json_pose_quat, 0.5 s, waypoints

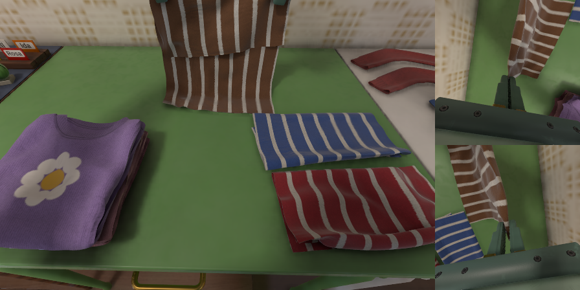R 713 -112 1004, 33 11 -94, 94 -2 33, 9. L 711 102 1007, 34 -13 -93, -94 -1 -34, 2. Base. Head 0 50. Camera 275 0 1106, 64 0 -77, 0 -100 0
{"right": {"position": [0.713, -0.112, 1.004], "rotation": [0.076, 0.698, 0.694, 0.160], "gripper": 0.009}, "left": {"position": [0.711, 0.102, 1.007], "rotation": [0.076, -0.691, 0.699, -0.166], "gripper": 0.002}, "base": [0.000, 0.000, 0.000], "head": [0.001, 0.873]}

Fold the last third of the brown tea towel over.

{"right": {"position": [0.773, -0.113, 0.950], "rotation": [0.101, 0.691, 0.691, 0.184], "gripper": 0.006}, "left": {"position": [0.772, 0.101, 0.952], "rotation": [0.101, -0.687, 0.694, -0.190], "gripper": 0.000}}
